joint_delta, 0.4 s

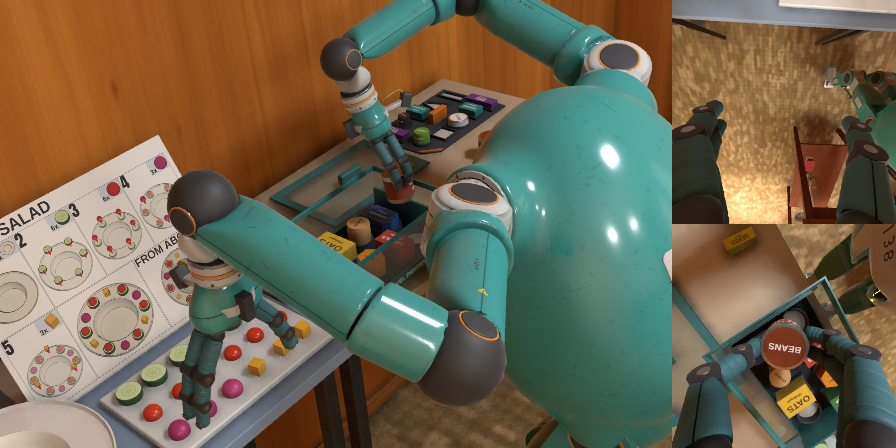R joints 124 39 -84 99 121 -94 -66, 367 -17 139, -25 -18 -95, -86 50 13, 44, tips 0 -31 145, 12 30 146, -12 31 146. L joints -65 63 107 111 -69 115 -101, 105 577 254, 0 0 -100, -1 -100 0, 126, tips 0 75 145, 12 -74 147, -12 -74 147. Torso joints 431. Base. Camera -556 1028 960, 60 -58 -55, -74 -66 -12

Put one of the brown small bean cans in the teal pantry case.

R465480470559462570553485t500513497i500491498m500489497 B500500500
